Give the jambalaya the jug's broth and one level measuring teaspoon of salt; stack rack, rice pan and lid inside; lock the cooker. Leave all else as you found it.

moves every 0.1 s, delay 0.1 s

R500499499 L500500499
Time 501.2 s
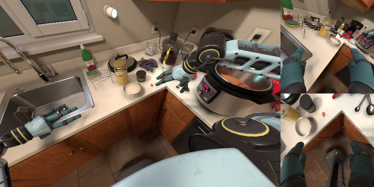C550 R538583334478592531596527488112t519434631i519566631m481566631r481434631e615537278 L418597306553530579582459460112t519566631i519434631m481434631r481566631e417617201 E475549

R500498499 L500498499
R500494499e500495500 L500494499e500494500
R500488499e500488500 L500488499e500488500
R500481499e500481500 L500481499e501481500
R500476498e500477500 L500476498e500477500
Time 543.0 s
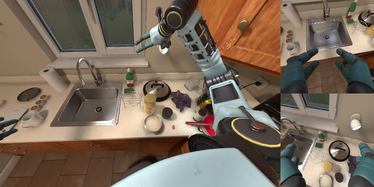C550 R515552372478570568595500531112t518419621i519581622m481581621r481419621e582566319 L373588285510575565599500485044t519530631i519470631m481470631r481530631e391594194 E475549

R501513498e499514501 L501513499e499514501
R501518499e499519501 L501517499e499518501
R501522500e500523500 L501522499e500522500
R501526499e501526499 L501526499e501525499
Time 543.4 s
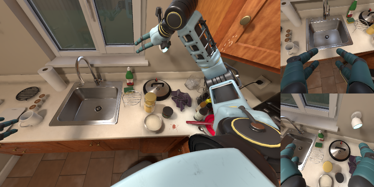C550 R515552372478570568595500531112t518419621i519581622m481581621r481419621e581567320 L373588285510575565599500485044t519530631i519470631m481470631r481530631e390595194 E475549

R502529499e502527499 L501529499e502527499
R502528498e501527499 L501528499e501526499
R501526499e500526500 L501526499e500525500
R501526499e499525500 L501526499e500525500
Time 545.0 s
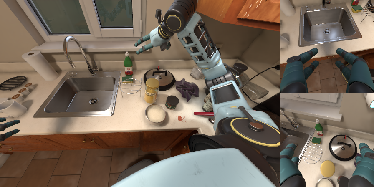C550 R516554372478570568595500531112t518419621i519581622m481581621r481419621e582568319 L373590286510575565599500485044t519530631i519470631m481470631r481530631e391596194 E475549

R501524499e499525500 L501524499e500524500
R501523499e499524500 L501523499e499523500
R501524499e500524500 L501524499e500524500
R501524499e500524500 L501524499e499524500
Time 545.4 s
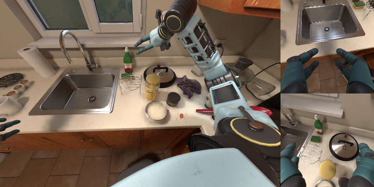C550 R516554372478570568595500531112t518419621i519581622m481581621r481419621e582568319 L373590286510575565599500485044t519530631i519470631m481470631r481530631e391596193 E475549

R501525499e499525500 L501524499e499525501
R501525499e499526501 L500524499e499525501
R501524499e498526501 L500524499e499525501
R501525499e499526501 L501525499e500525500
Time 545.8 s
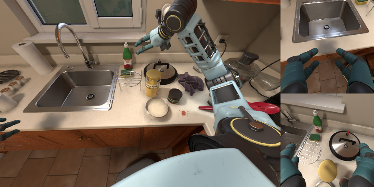C550 R516554372478570568595500531112t518419621i519581622m481581621r481419621e582568319 L373590286510575565599500485044t519530631i519470631m481470631r481530631e391596194 E475549

R501524499e499525501 L501524499e500525500
R501525499e500525500 L501525499e500525500
R501524499e499524501 L501524499e499524501
R500524499e499525501 L501524499e499525501
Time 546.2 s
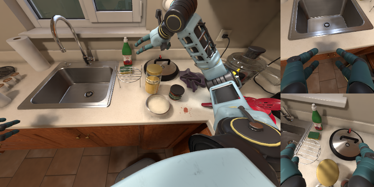C550 R516554372478570568595500531112t518419621i519581622m481581621r481419621e582568319 L373590285510575565599500485044t519530631i519470631m481470631r481530631e391596193 E475549

R500524499e499525501 L501524499e499525501
R501523499e498525501 L500523499e498524501
R501520499e497523502 L500519499e497522502
R501515499e497518502 L501515499e497518502
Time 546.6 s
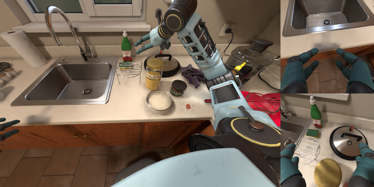C550 R515553372478570568595500531112t518419621i519581622m481581621r481419621e582567320 L373589285510575565599500485044t519530631i519470631m481470631r481530631e390595194 E475549

R501510499e498512501 L501510499e498512501
hold
R501502499
hold
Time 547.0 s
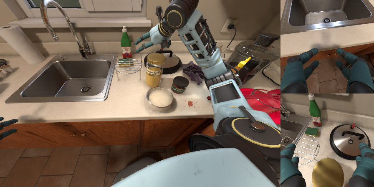C550 R516552372478570568595500531112t518419621i519581622m481581621r481419621e581565320 L373588285510575565599500485044t519530631i519470631m481470631r481530631e390593194 E475549

hold
R506501503501502500500t500501501i500498501m500497502r500503502
R513501508501505500500t500507504i500490505m500489506r500511506
R525501517502510501500t500503502i500496502m500495503r500505503
R535501524503514501500t500509504i500487506m500486506r500514506
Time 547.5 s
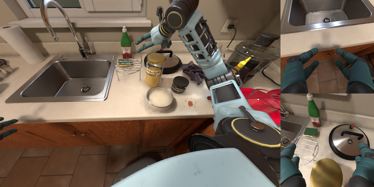C550 R518552374481569570596500527112t518422623i519577624m481576624r481423624e583566319 L373588285510575565599500485044t519530631i519470631m481470631r481530631e390594194 E475549

R543502530504517501500t500501501i500498501m500499501r500502501
R547502533505518500500t500506503i500491504m500492504r500509504
R549502534505519500500t500496498i500507497m500508497r500492497
R549502534505520500500t500496498i500507497m500507497e512497493
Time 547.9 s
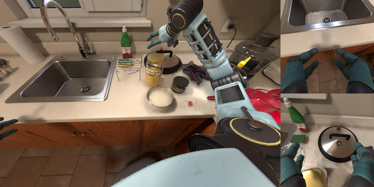C550 R533553385494566575600500508112t518427626i519570627m481570627r481431628e588566316 L373588285510575565599500485044t519530631i519470631m481470631r481530631e390594194 E475549

R550503533505520500500
R551504532506520499500
R552505530506520499500
R553506529507520498500
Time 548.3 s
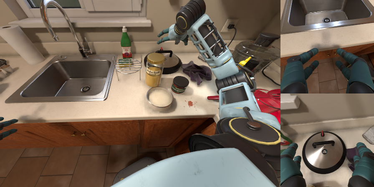C550 R551554397513562578599500484112t518422624i519578624m481577624r481422624e591565314 L373588285510575565599500485044t519530631i519470631m481470631r481530631e390594194 E475549

R554507527507519498500
R555509524507519497500e507498495
R556510522507519497500
R557511520507518496500
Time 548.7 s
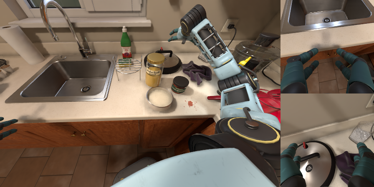C550 R571557407532555577592500461112t518422624i519578624m481578624r481422624e594565312 L373588285510575565599500485044t519530631i519470631m481470631r481530631e390594194 E475549

R557513517507518496500
R558514515508517495500
R559515514508517495500
R559516513507517494500
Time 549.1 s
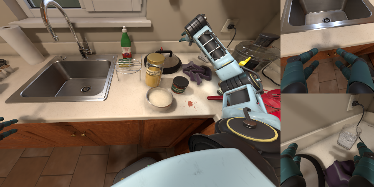C550 R591561413551547572582500442112t518422624i519578624m481578624r481422624e595566310 L373588285510575565599500485044t519530631i519470631m481470631r481530631e390594194 E475549

R558517512507517494500
R557518512506516494500e494502504
R555519512506515494500
R551519512505513494500
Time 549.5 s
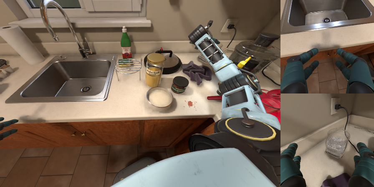C550 R612567418567538563569500427112t518422624i519578624m481578624r481422624e593567312 L373588285510575565599500485044t519530631i519470631m481470631r481530631e390594194 E475549

R537519510504509496500
R523517507
R510511504 L500500499
hold
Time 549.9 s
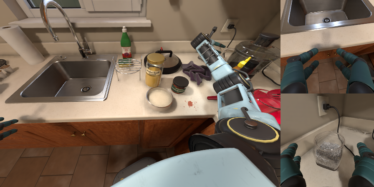C550 R625574421575533557561500421112t518422624i519578624m481578624r481422624e589568314 L373588285509576565599500485044t519530631i519470631m481470631r481530631e390594194 E475549

hold
hold
hold
hold
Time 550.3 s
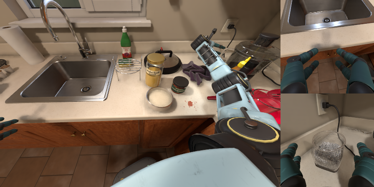C550 R626574422575533558561500421112t518422624i519578624m481578624r481422624e589568314 L373588285509575565599500485044t519530631i519470631m481470631r481530631e390594194 E475549

R499499499
R499498499
hold
hold
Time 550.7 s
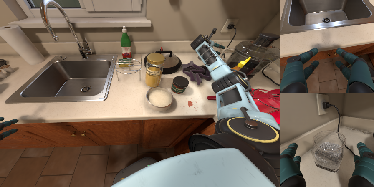C550 R625574422575533558561500421112t518422624i519578624m481578624r481422624e589568314 L373588285509575565599500485044t519530631i519470631m481470631r481530631e390594194 E475549

hold
R501504498500502500500
R503509498500504500500
R508519501
R514526506
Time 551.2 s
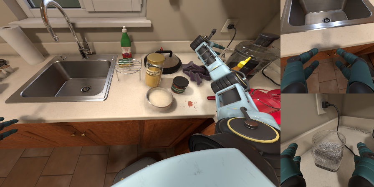C550 R626576422576533556559500419112t518422624i519578624m481578624r481422624e587569316 L373588285509575565599500485044t519530631i519470631m481470631r481530631e390594194 E475549

R516527509500501500500
R515524509
R510517506
R506510503
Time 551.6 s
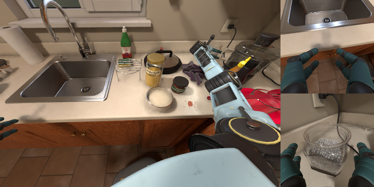C550 R632586425577533554557500418112t518422624i519578624m481578624r481422624e581569319 L373588285509576565599500485044t519530631i519470631m481470631r481530631e390594194 E475549

R503505500
hold
hold
hold
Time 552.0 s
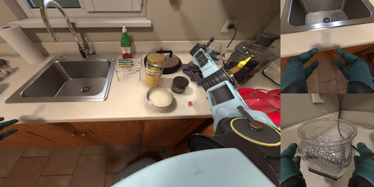C550 R633588426577533554558500418112t518422624i519578624m481578624r481422624e580568320 L373588285509575565599500485044t519530631i519470631m481470631r481530631e390594194 E475549

Rt500505504i500494504m500493504r500508505
Rt500511507i500488507m500487507r500514507
Rt500511507i500488507r500514506
Rt500513505i500488505m500489505r500513504
Rt500498499i500489502m500490502r500510502
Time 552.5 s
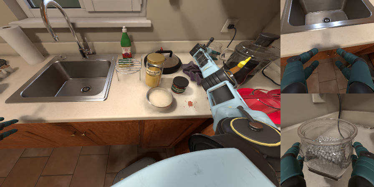C550 R632588426577533555558500418112t518430629i519568630m481567630r481434630e580568320 L373588285510576565599500485044t519530631i519470631m481470631r481530631e390594194 E475549

Ri500488501m500486501r500514501
Ri500496500m500488500r500506500
Rt500501500i500499501m500495500r500502501
Rt500512504i500483504m500486503r500518504
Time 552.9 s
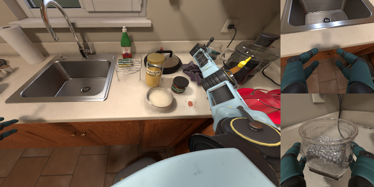C550 R633588426577533554558500418112t518428628i519562630m481558631r481438630e580568320 L373588285509575565599500485044t519530631i519470631m481470631r481530631e390594194 E475549

Rt500524507i500465504m500469504r500537504
Rt500530506i500451499m500454499r500551499
Ri500450499m500453498
Rt500522504i500449498m500451497
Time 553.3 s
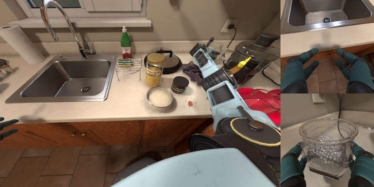C550 R633588426577533554558500418106t518439631i519561631m481558632r481442631e580568320 L373588285510576565599500485044t519530631i519470631m481470631r481530631e390594194 E475549

Ri500452499m500452498r500545499
Rm500454498
hold
Rt500519504m500452498
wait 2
R501491498 L502498500500499500500
R501482498 L503496502
R500463498 L506493505501497500500
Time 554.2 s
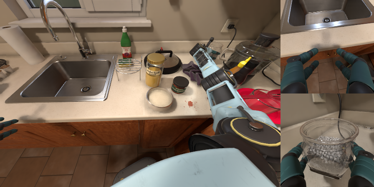C550 R633587425577533554557500418105t518440631i519561631m481558632r481443631e580568319 L373588285509576565599500486044t519530631i519470631m481470631r481530631e390593193 E475549

R495446495501499499500 L507492506501495500500
R485435487501496499500 L507491507501494500500
R475436479501492499500e534495481 L508489507501494500500
R467441473501489499500e539494475 L510488509501494500500
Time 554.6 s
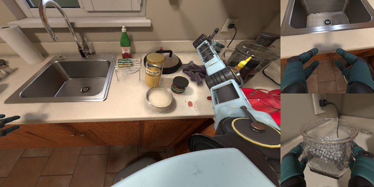C550 R630571424576534556560500420105t518440631i519561631m481558632r481443631e587565315 L375585288505575565600501492044t519530631i519470631m481470631r481530631e388591195 E475549

R463447470501487499500 L511488509501493499500
R459451469500486499500 L510488510501493499500
R458453468500485499500t500518504i500451499m500450497 L509489510501493500500
R457454467500485499500 L509489510502493500500
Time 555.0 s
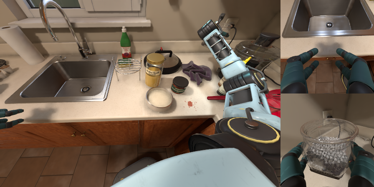C550 R616553415566533568572500430105t518440631i519561631m481558632r481443631e599562307 L379581293500575566600500500044t519530631i519470631m481470631r481530631e384588198 E475549

R457455466501485500500 L510488509502493500500
R456457466501485500500t500518504i500450499m500451498 L511488509501494500500
R455459466501485500500 L511488510501494500500
R454461466500484499500 L510488510501494500500e494493518
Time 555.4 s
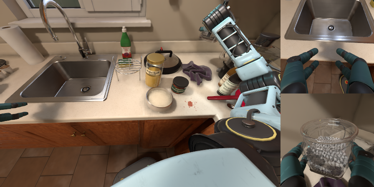C550 R603541405554533577582500443106t518439631i519561631m481558632r481443631e604558302 L383577297494575566600501508044t519530631i519470631m481470631r481530631e382585200 E475549

R454463465500484500500 L510488510502493500500e495494519
R454465464501483500500e504492496 L510488510502493499500
R453467463501483500500e502494499 L510489510501493499500
R452469463501483500500e499496503 L510489510501494500500
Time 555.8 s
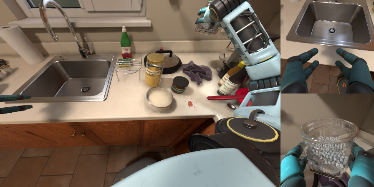C550 R584528393536533587592500462105t518439631i519561631m481558632r481443631e606554299 L387573301488574566599500517044t519530631i519470631m481470631r481530631e380581208 E475549

R451472463501483500500e495499508 L511489510501494500500
R450475463501482500500t500517504i500449499m500450497r500546499e492501512 L511489510501493500500
R449478463501482500500e489502515 L511489510501493500500
R449480462501482500500e487501517 L511488511501493500500
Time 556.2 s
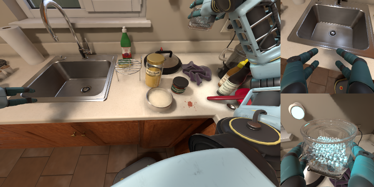C550 R567520381517533593598500482106t518439631i519561631m481558632r481443631e604554302 L391569306483574565597500525044t519530631i519470631m481470631r481530631e380579217 E475549

R448482462501481500500e485500517 L511488511501494500500e500492525
R448484462501481500500 L511488510502494500500e499487521
R448485463501481500500 L510489510502493500500e498483518
R450486464501482500500 L510489509501493500500e498481516
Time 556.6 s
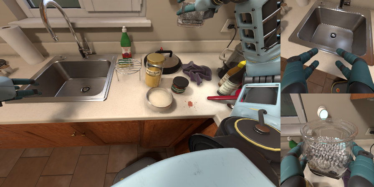C550 R551515370499533594600500501106t518439631i519561631m481558632r481443631e601554306 L395565310478573564595501532044t519530631i519470631m481470631r481530631e380576224 E475549

R453487466501483500500 L509490509501494500500e499481515
R463489473501486500500t500516504i500450499 L508492507501496500500e499485511
R474491480501490501500 L505494504501497500500e499489507
R485493488
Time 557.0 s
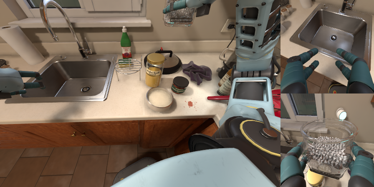C550 R533512358479533592598499522106t518439631i519561631m481558632r481442631e592552314 L398562314472573563592501540044t519530631i519470631m481470631r481530631e380569230 E475549

Ri500449498m500449497
R498496496500499500500
Rm500450497 L500499498
Rm500451497
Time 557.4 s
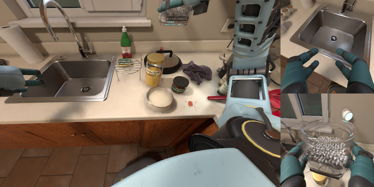C550 R531511357476533591597500525106t518438631i519560631m481558632r481442631e591552315 L399561314471572563591500541044t519530631i519470631m481470631r481530631e380568230 E475549

hold
R500497497502500500500
hold
L499499497
hold
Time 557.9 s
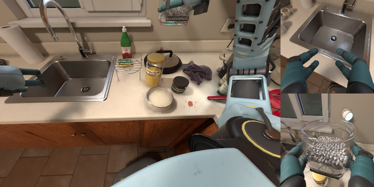C550 R531511357476533591597500525106t518438631i519560631m481558632r481442631e591552314 L399561314472572563591500541044t519530631i519470631m481470631r481530631e380568230 E475549

hold
Rt501516503m500450497
hold
hold
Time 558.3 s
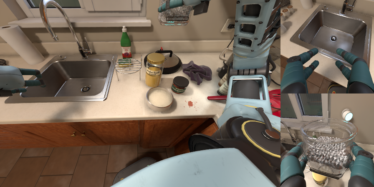C550 R531511357476533591597500525106t519439631i519560631m481558632r481442631e591552314 L398561314472572563591500541044t519530631i519470631m481470631r481530631e379568230 E475549

R499496497
R499493497e498496502 L499496498e500496500
R500488497e498491501 L499491498e500491500
R500483497e499485501 L500485498e500486500
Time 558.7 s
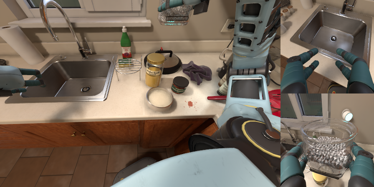C550 R531510357476533591597500525105t519439631i519560631m481558632r481442631e591552315 L398561314472572563591500541044t519530631i519470631m481470631r481530631e379568230 E475549

R500478497e500480500 L500480497e501481501
R500473497e499476501 L500475497e500477501
R500469497e496473503 L500471498e501474503
R500467497e495472503 L500469498e501473504
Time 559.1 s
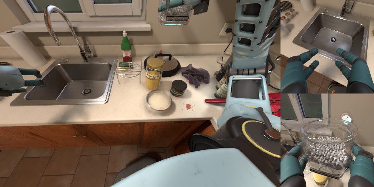C550 R531510357476533591597500525105t519439631i519560631m481558632r481442631e590551315 L398560314472572563591500541044t519530631i519470631m481470631r481530631e379568230 E475549

R499468497e497472502 L500470498e501473502
R499469497e498471501 L499471498e500472501
R500470497e498473501 L499473498e500473501
R500472497e499475501 L499474498e500475501
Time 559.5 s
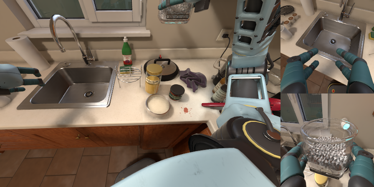C550 R531509357476533591597500525105t519439631i519560631m481557632r481442631e589551315 L398559314472572563591500541044t519530631i519470631m481470631r481530631e380567231 E475549

R500474497e500476500 L500476498e500477500
R500473497e500475500 L500475498e500476500
R500471497e499474501 L500474497e500475501
R500473497e498476501 L499475497e500477501
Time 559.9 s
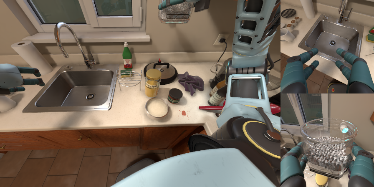C550 R531509357476533591597500525105t519439631i519560631m481557632r481442631e590551315 L398559314472572563591500541044t519530631i519470631m481470631r481530631e379567231 E475549

R499476497e499478501 L499478497e500479501
R499478497e499480500 L499480498e501481501
R500477497t500514504i500448498r500548499e500478500 L500479498e501479500
R500474497e500476500 L500476498e501476500
